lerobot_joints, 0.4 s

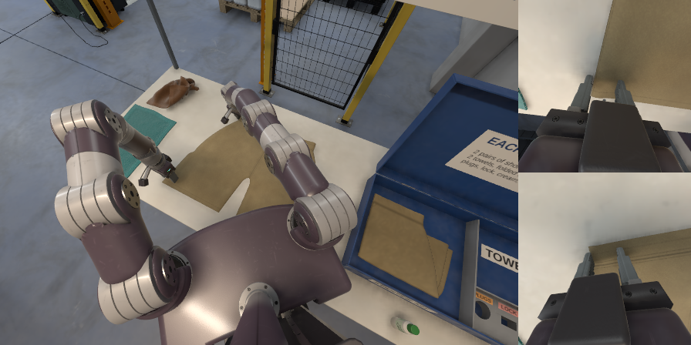R joints -5 93 -5 33 -18 50 63, 670 -183 818, 19 -22 -96, -74 -68 1, 44. L joints 3 55 16 90 0 18 -50, 475 208 819, 1 0 -100, -74 -67 -1, 44. Torso joints 757. Base. Head -20 64. Camera 2 -21 1612, 41 -15 -90, -34 -94 0
{"right_j1.pos": -5.5, "right_j2.pos": 92.6, "right_j3.pos": -4.6, "right_j4.pos": 33.3, "right_j5.pos": -17.9, "right_j6.pos": 50.1, "right_j7.pos": 63.3, "right_grip.pos": 47, "left_j1.pos": 2.5, "left_j2.pos": 55.1, "left_j3.pos": 16.4, "left_j4.pos": 89.6, "left_j5.pos": -0.2, "left_j6.pos": 18.3, "left_j7.pos": -50.2, "left_grip.pos": 47, "t1.pos": 757.4, "forward.pos": 0.0, "left.pos": 0.0, "turn_left.pos": 0.0, "pan.pos": -20.0, "tilt.pos": 63.9}

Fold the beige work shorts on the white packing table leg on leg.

{"right_j1.pos": -5.5, "right_j2.pos": 94.6, "right_j3.pos": -5.3, "right_j4.pos": 31.4, "right_j5.pos": -17.7, "right_j6.pos": 50.8, "right_j7.pos": 62.9, "right_grip.pos": 47, "left_j1.pos": 2.5, "left_j2.pos": 55.9, "left_j3.pos": 16.4, "left_j4.pos": 88.9, "left_j5.pos": -0.3, "left_j6.pos": 18.3, "left_j7.pos": -50.2, "left_grip.pos": 47, "t1.pos": 756.9, "forward.pos": -0.1, "left.pos": 0.1, "turn_left.pos": 0.0, "pan.pos": -19.8, "tilt.pos": 63.9}
